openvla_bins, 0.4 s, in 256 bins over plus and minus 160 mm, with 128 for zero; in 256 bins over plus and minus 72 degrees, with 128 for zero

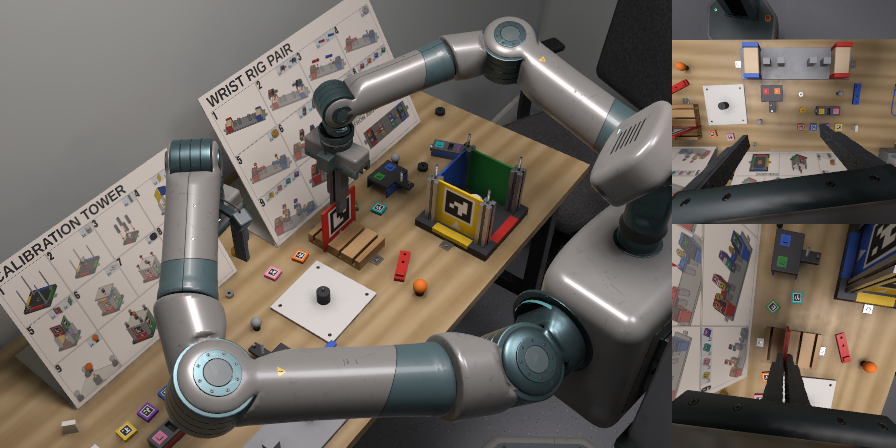R 5 -42 1673, 2 70 71, 78 43 -45, 4. L -196 94 1339, 3 70 71, -51 62 -59, 128. Base. Camera 1275, -3 -70 -71

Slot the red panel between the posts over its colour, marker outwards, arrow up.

128 113 114 128 128 128 0 128 128 128 128 128 128 255 128 128 128
